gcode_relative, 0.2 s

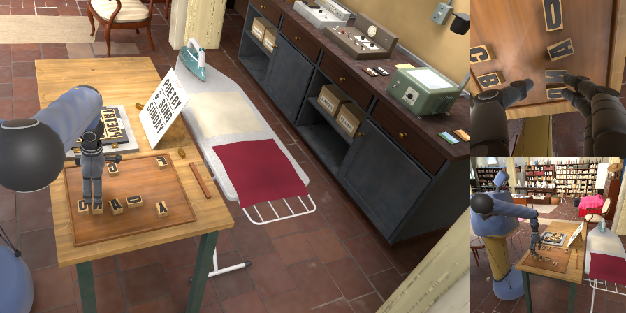R 578 -246 934, 1 2 -100, -22 -98 -2, 53, tips 0 -38 176, 15 37 178, -15 38 178. Base. Camera 506 -1172 1917, 40 65 -64, 91 -38 18

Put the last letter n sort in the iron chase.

G91 G1 X0.2 Y-13.4 Z-6.2 A-0.1 B0.2 C2.8 S53.0
